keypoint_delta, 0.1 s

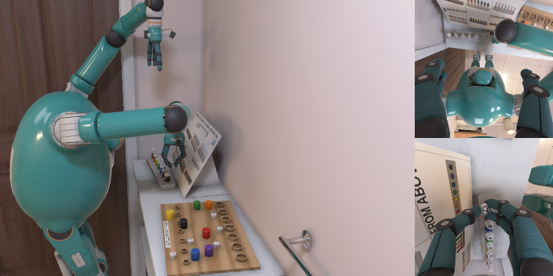R -130 601 1452, -6 100 -2, -94 -7 -34, 7, tips 0 -12 145, 12 13 147, -12 10 146. L -202 195 1502, 0 100 0, 33 0 -94, 126, tips 0 75 145, 12 -74 147, -12 -74 147. Base. Camera 723, 1 32 95, 100 -3 0

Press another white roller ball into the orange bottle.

R476500557495500499507500504t500517492i500484493m500489495 L500500500500500500500501500 B500500500
